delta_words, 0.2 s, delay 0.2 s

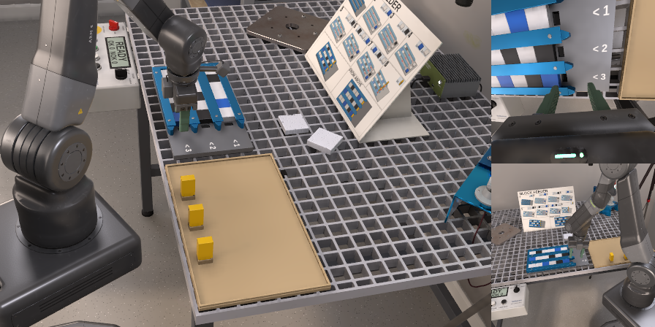R -94 841 1183, -4 99 17, 24 17 -96, 52. Camera 1771, 4 63 77, 100 -6 0

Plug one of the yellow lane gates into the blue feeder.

R right 14 up 8 near 95 tipnear 4 tipright 1 close 14
